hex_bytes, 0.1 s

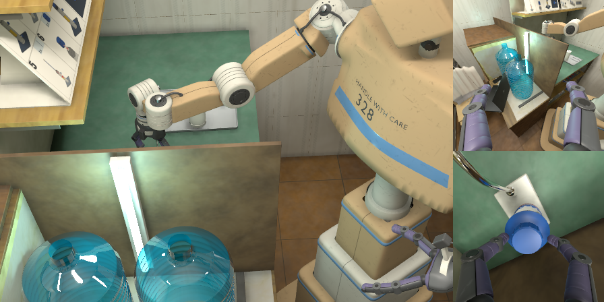R -243 1274 1123, -1 100 0, 87 0 -50, 66, tips 0 -42 146, 0 41 146. L 271 985 598, -78 41 48, 52 -1 85, 126, tips 0 75 146, 0 -74 147. Base. Camera 1463, -2 75 66, 100 3 0

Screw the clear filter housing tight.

8008008007FA800570793800800800800800800800800800800800800000800800800800800800800800800
